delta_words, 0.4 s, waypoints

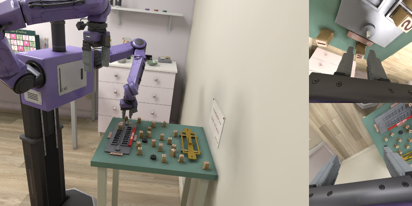R -193 214 842, 0 100 0, 40 0 92, 94. L -109 619 1276, -10 94 33, -96 0 -29, 31. Base. Camera 666, 4 38 93, 100 -10 0

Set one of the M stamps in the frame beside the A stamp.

R right 0 L left 1 down 16 away 6 tipaway 0 B500500500
